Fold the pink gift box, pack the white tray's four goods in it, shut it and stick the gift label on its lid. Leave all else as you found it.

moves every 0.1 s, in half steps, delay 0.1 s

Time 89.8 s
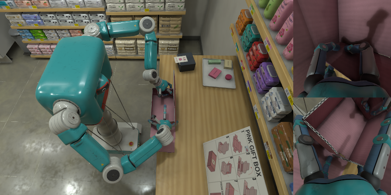C557 R514747365505571570600501492126t500409613i600500605m500577621r450500623e450721292 L526749419558581496438542434012t500516617i516500619m500490619r490500619e492666483

Rr488500499 Lt500495497
Rr486500499
Rr483500498
Rr482500497
hold
L500498500500500500500
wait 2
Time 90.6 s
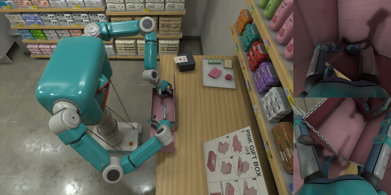C557 R514747365505571571600501493126t500409612i600500605m500577621r450500623e450721292 L526749419558581497438542434013t500516617i516500619m500490619r490500619e492666483

hold
Li475500484r523500483
Lt500497499i480500488m500516488r517500488
Lt500504504i495500498m500501499r501500499
Lt500510506i509500503m500486504r486500504
Lt500511506i512500504m500482505r482500505
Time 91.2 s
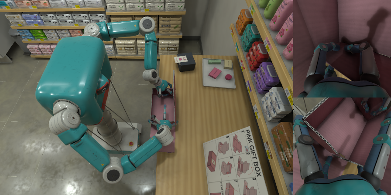C557 R514747365505571571600501492126t500409613i600500605m500577621r450500623e450721292 L526749419558581497438542434015t500518619i516500620m500489619r489500619e492666483

Lt500509503i514500503m500480504r480500504
Lt500504501i508500502m500490502r490500502
Lt500501500i503500500m500497500r497500500
hold
